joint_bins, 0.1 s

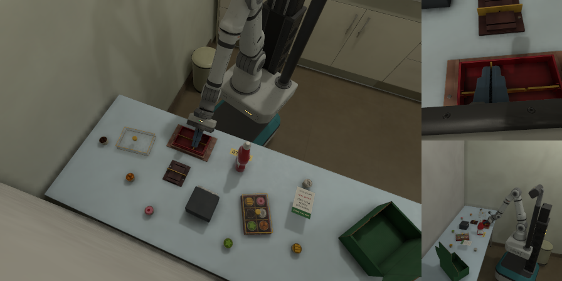R joints -3 14 144 -25 -28 -168, 524 66 728, 72 23 -66, 31 -95 0, 1. Torso joints 256. Base. Camera 841 390 1618, -37 -28 -88, -65 76 3

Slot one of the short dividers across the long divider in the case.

128 128 128 128 128 128 37 128 128 128 128
